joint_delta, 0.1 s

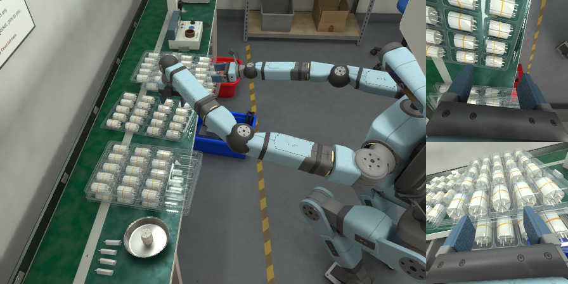R joints 88 -22 -121 15 -158 -6 -84, 899 210 73, 75 65 -17, 65 -76 0, 82. L joints 101 40 -86 41 87 -104 -53, 767 547 167, -1 0 -100, -82 -58 1, 74. Torso joints 12. Camera -209 1147 1119, 53 -44 -73, -65 -76 -1

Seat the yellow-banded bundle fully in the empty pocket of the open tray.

R503495467495532500506500 L502498500496500498498500 T497
